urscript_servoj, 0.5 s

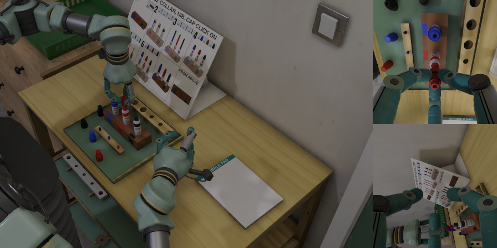R joints 21 60 -36 133 21 -35 -92, 517 -190 205, 84 52 -16, -38 35 -85, 39, tips 0 -28 146, 24 14 147, -24 14 147. L joints 87 23 -85 92 -131 115 60, 521 85 150, 0 0 -100, 87 49 0, 11, tips 0 13 146, 11 -7 146, -13 -7 146. Torso joints 361. Base. Camera -2 -765 1065, 47 51 -72, 74 -67 1
servoj([0.3668, 1.0388, -0.6243, 2.3145, 0.3614, -0.6080, -1.6040]) # right
rq_move(184) # right
set_thumb([0.000, -0.028, 0.146]) # right
set_index([0.024, 0.014, 0.147]) # right
set_middle([-0.024, 0.014, 0.147]) # right
servoj([1.5264, 0.4055, -1.4916, 1.6105, -2.2778, 2.0002, 1.0500]) # left
rq_move(234) # left
set_thumb([0.000, 0.013, 0.146]) # left
set_index([0.011, -0.007, 0.146]) # left
set_middle([-0.013, -0.007, 0.146]) # left
set_torso([0.361])
set_base([0.000, 0.000, 0.0000])

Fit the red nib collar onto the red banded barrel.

servoj([1.4716, 0.4081, -1.5035, 1.6088, -2.3050, 1.9542, 1.0684]) # left
rq_move(255) # left
set_thumb([0.000, 0.004, 0.141]) # left
set_index([-0.002, 0.001, 0.138]) # left
set_middle([0.000, 0.000, 0.139]) # left
set_base([0.000, 0.000, 0.0002])
